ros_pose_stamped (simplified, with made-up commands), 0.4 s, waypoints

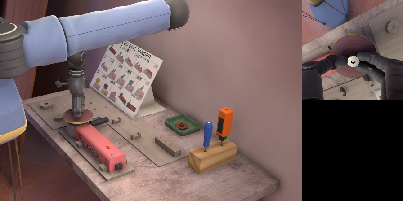R 506 21 101, 0 0 -100, 63 78 0, 20, tips 0 -22 158, 15 20 160, -15 20 160. Base. Camera -508 -1361 1026, 65 62 -45, 71 -71 5
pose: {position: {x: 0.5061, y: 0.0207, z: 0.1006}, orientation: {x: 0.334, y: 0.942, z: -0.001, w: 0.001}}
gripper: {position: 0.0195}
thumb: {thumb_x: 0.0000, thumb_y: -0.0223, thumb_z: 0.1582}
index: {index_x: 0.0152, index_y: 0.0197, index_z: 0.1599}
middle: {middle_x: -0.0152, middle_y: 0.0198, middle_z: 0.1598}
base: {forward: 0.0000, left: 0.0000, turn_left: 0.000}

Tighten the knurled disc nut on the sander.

pose: {position: {x: 0.5064, y: 0.0203, z: 0.1005}, orientation: {x: 0.272, y: 0.962, z: -0.003, w: 0.003}}
gripper: {position: 0.0284}
thumb: {thumb_x: 0.0000, thumb_y: -0.0276, thumb_z: 0.1582}
index: {index_x: 0.0152, index_y: 0.0247, index_z: 0.1600}
middle: {middle_x: -0.0152, middle_y: 0.0248, middle_z: 0.1599}
base: {forward: -0.0001, left: 0.0000, turn_left: 0.000}
